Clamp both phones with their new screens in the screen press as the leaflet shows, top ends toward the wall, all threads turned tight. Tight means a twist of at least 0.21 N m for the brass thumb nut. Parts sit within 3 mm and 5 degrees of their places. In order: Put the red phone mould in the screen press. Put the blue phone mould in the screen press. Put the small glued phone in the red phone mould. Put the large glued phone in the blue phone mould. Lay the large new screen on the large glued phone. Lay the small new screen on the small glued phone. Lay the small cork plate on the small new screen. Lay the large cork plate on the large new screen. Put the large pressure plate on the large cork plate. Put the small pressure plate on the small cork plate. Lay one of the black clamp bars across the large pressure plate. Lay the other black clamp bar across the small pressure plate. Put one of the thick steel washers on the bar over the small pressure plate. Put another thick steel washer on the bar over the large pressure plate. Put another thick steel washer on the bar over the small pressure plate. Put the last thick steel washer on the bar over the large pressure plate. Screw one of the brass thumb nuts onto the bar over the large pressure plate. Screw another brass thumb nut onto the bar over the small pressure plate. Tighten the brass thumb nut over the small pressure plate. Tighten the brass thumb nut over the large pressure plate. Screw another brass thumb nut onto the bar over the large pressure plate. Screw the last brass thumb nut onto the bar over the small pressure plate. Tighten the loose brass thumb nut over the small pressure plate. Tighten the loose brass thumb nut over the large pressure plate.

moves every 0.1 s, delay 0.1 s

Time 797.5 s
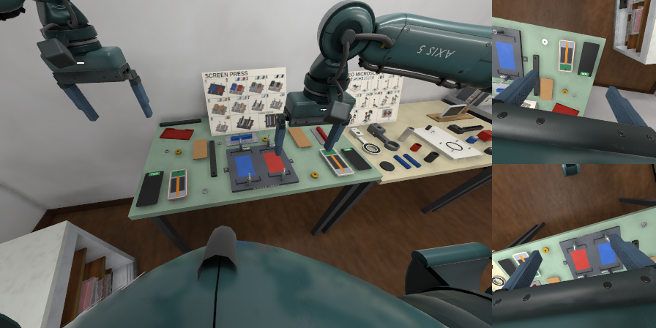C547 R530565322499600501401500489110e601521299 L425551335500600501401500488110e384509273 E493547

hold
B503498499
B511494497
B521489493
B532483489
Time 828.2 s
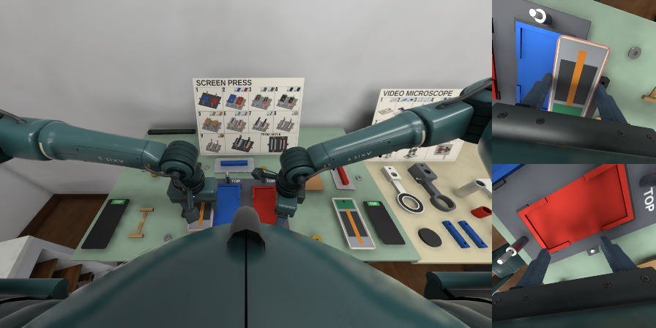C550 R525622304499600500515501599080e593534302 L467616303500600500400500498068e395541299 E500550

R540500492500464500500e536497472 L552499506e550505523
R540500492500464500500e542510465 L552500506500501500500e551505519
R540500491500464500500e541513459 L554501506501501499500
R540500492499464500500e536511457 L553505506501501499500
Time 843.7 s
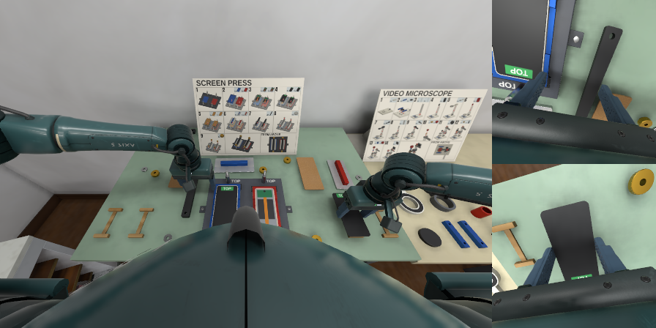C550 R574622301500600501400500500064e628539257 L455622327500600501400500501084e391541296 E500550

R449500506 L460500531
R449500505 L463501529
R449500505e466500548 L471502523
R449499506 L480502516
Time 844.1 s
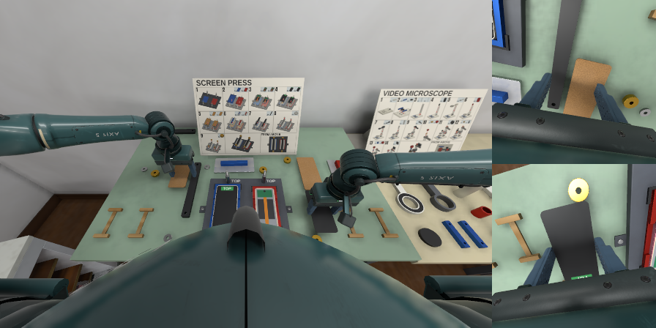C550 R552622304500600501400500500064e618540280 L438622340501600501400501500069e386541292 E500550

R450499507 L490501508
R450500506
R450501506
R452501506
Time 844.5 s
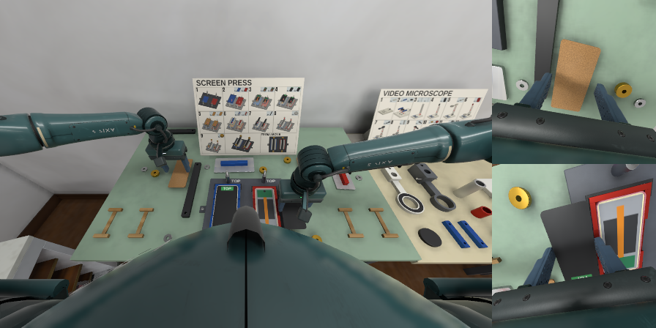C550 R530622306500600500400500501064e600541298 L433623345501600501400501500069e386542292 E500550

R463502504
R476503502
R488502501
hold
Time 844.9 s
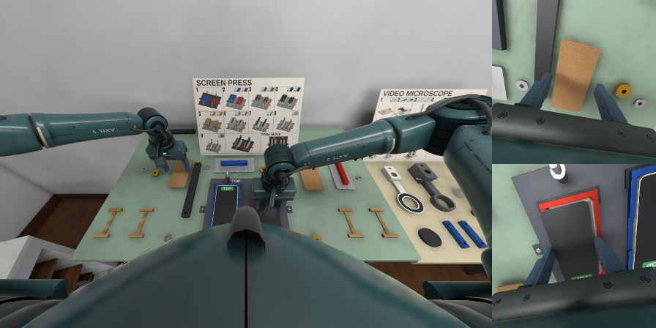C550 R514623308500600500400500501064e585544306 L433623345500600501400500500069e386541292 E500550

hold
hold
hold
R500503501501500502500 L500502500
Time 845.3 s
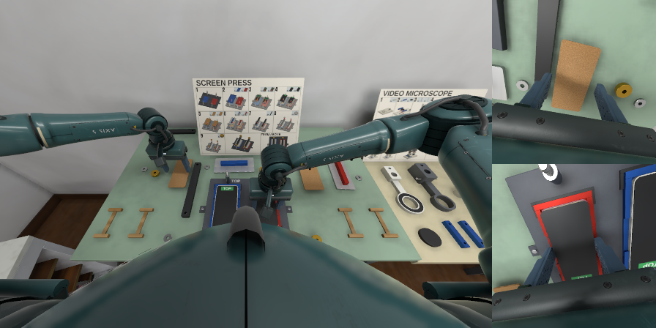C550 R513623308500600501400500501064e584545306 L433623345500600501400500500069e386541292 E500550

R500506501503500504500 L500503501
R500506501 L500504502
R500504501 L500506503
R500502500 L500508503
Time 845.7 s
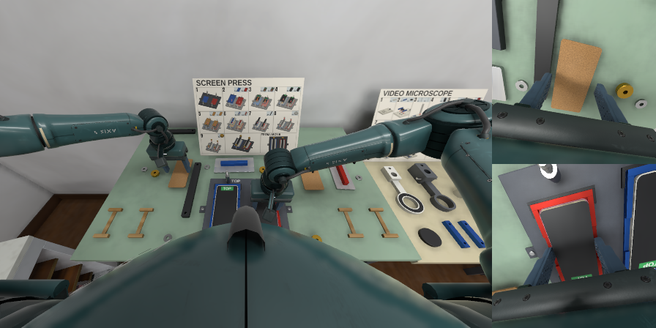C550 R513625309496600503400496501064e586546306 L433624345500600501400500500069e386542292 E500550

R500501499 L500509503
R501501499 L500508502
R501501499500500499500 L500508502
R501501499500500498500 L500506501
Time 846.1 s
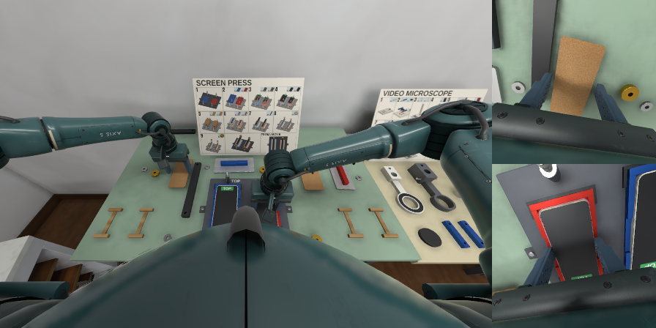C550 R513626309496600503400496500064e586546306 L433627346500600501400500500069e387544293 E500550

R500501500500500497500 L500505500
L500503500
R499500500499500499500 L500502500
R500500500 L500501500
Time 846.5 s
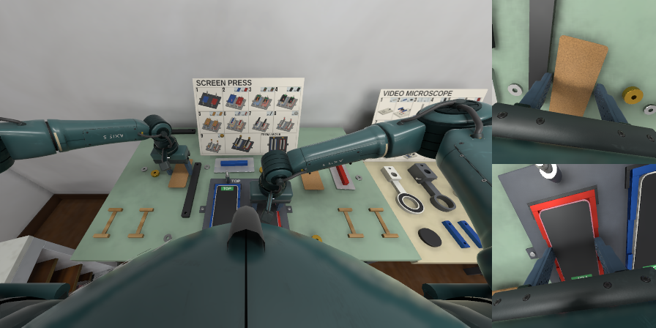C550 R513626309500600503400500500064e584546306 L433629347500600501400500501069e388545293 E500550

hold
hold
R500500500500500500511 L500501500500500501491
hold
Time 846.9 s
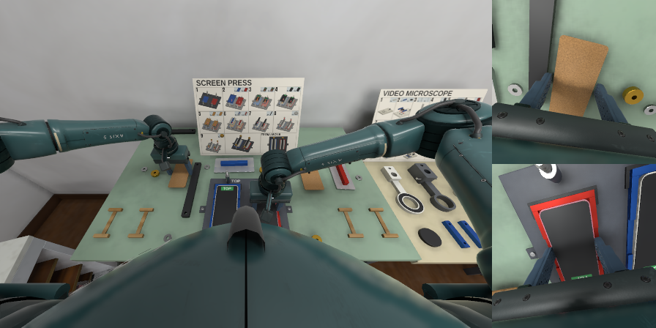C550 R513626309500600502400500501065e584546306 L433629347500600501400500501066e388545294 E500550

hold
hold
hold
L499501500499500500496
hold
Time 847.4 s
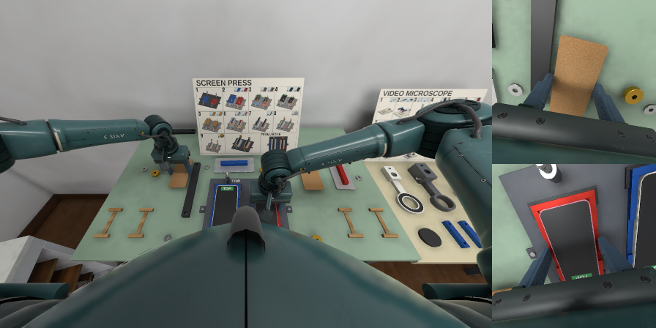C550 R513626309500600502400500501075e584546306 L433629347500600501400500501063e388545294 E500550

hold
R501492501 L500492500
R505484504 L503481499
R517481513 L513470495
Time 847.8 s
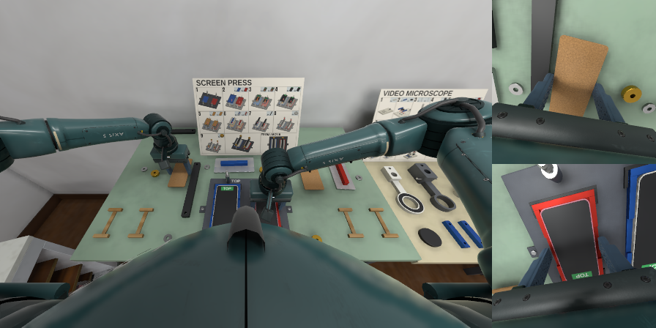C550 R514624309500600502400500501075e584546306 L433627346500600500400500501063e388545293 E500550

R529484521500500500504 L525467489e501482502
R537491528 L535472484e506484507
R540498530 L542480481500500500500e512490510
R540503530 L545487479e518494514
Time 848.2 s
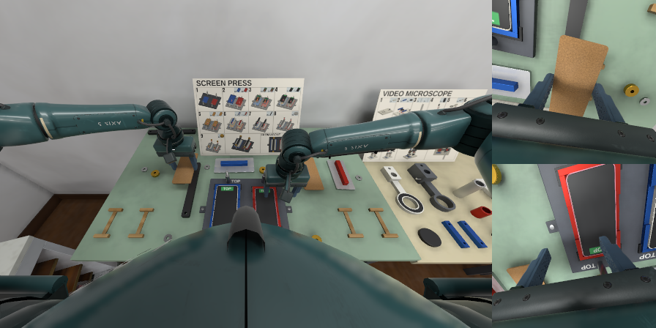C550 R526619319500600502400499500079e594540302 L445615341500600501400500501063e389538295 E500550

R540505530499500499500 L546491479
R540505530 L547493478
R540505530e515498488 L547493479
R539506530500500500500e510500491 L546493479
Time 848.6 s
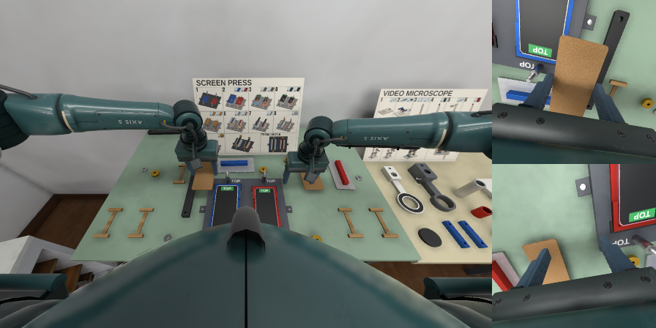C550 R544620331500600501400500501079e603540295 L465611332500600501400500501063e397536301 E500550

R538505529e508500493 L546492478
R529505521 L546492479
R519504514500500500500 L546493478
R509502507 L547493479
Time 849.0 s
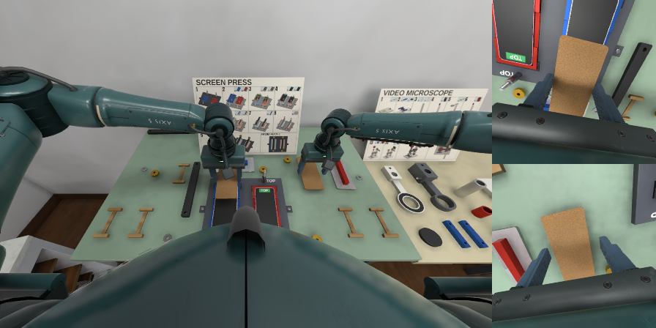C550 R558622342500600501400500501079e607540292 L485607322500600501400500501063e411535308 E500550

L546495479e541497510
R500501500 L545501479
R500500500 L543510480
L534524484
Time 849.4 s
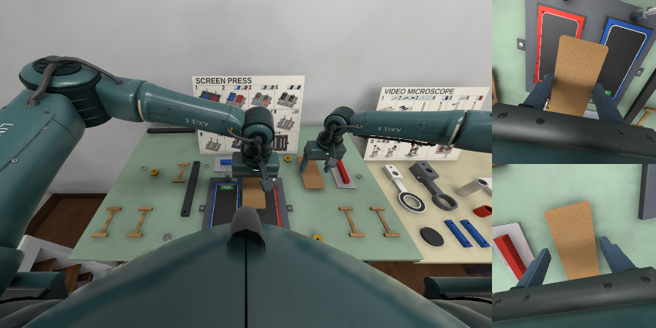C550 R560621343500600501400500500079e607540291 L505605313500600501400500501063e429533312 E500550

L523536488
L511534494
L504525498
L500513500
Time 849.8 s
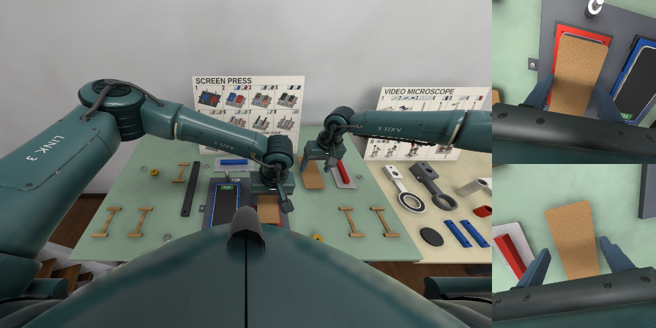C550 R560621343500600501400500500079e607540291 L513619309500600500400500500063e441541313 E500550

hold
hold
L500500500
R500501500 L500501500
R500504502 L500504500
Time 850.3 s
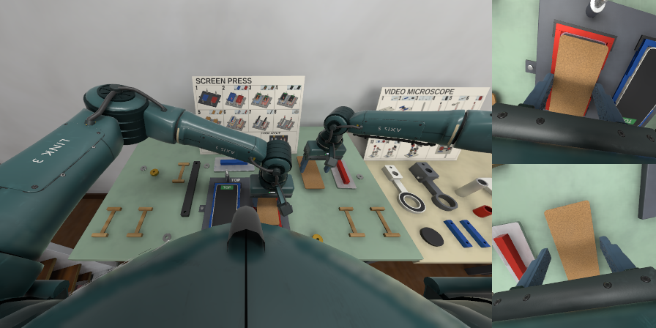C550 R560621343500600501400500500079e607540291 L513621309500600501400500500063e442543313 E500550

R499508504 L499506500
R499512504 L500506500
R500514505 L500505500
R500512503 L500504500
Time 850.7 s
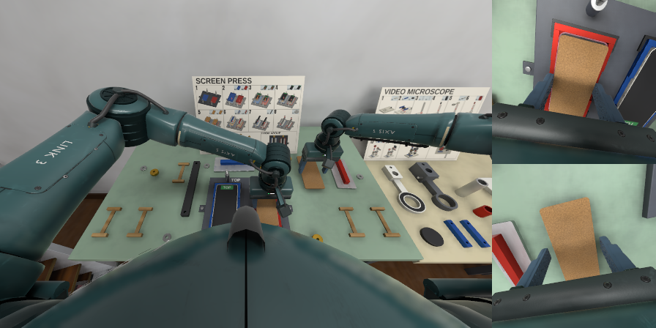C550 R560625345500600501400500500079e606541292 L513623309500600500400500501063e442544313 E500550

R500508501 L500503500
R500504500
hold
hold
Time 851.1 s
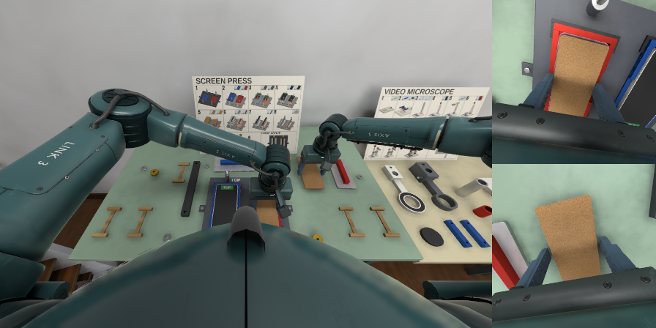C550 R560628345500600501400500500079e605543293 L513624309500600501400500501063e442545313 E500550

hold
R500500500500500500489 L500501500500500500512
hold
hold
hold
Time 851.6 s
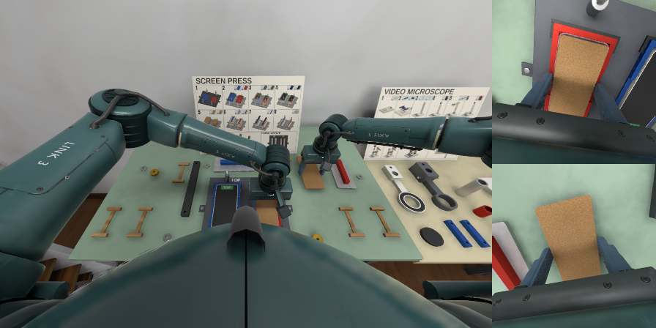C550 R560628345500600501400500500071e605543293 L513624309500600500400500501072e442545313 E500550

L500495501500499500500
R500500500500500500496 L499486502500498500500
L494481510500491500500
L487480522499479500500
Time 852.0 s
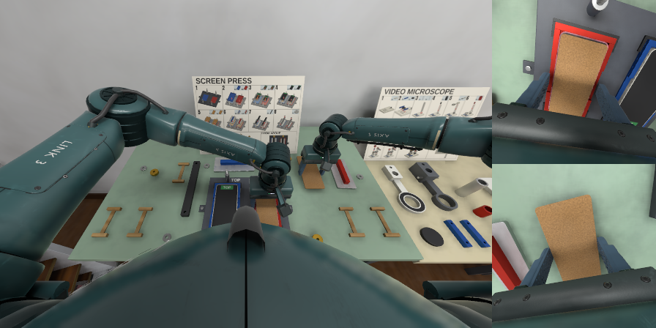C550 R560628345500600501400500500071e605543293 L513621309500600501400500499075e441544313 E500550

L481485532500471500460
L479492534500468500460
L479497536500466500460
L480499536500466500464
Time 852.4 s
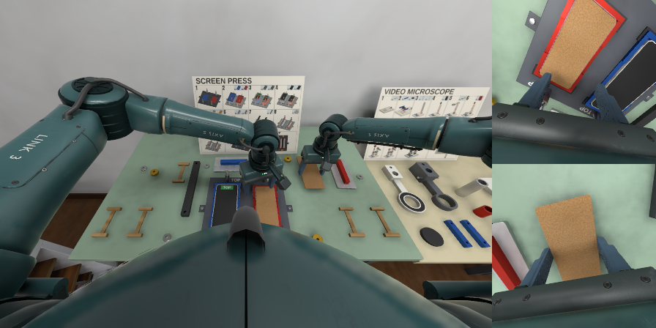C550 R560628345500600501400500500071e605543293 L506615321500600500408500462067e434540313 E500550

L479500536500467500500
L479500536500466501500
L479500536500466501500
L480501536500467500500
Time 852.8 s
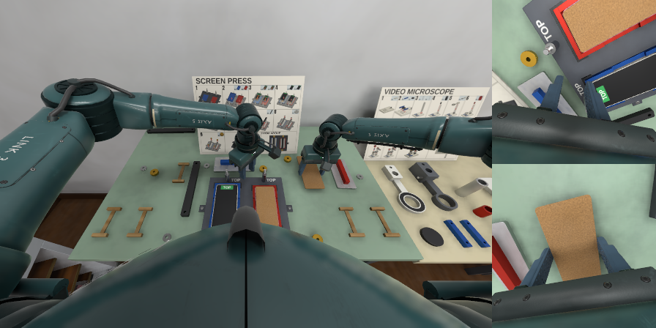C550 R560628345500600501400500500071e605543293 L497615337500600500438500421031e428541312 E500550

L480502535501467500500
L480503534501468500500
L483505529500473500500
L489509520500482500500
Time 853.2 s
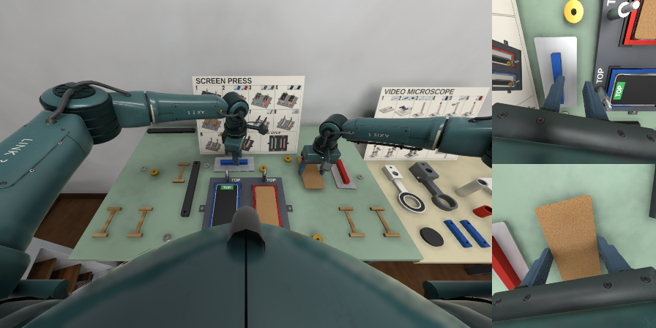C550 R560628345500600501400500500071e605543293 L488615352500600500484500401031e427542312 E500550

L494508511501490500500
hold
L499501501
hold
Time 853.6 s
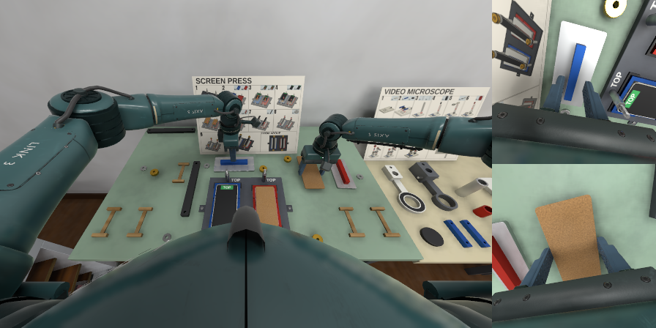C550 R559628345500600501400500500071e605543293 L485618358501600500503500400031e428545312 E500550

hold
L500505501
L500511501
L501518500
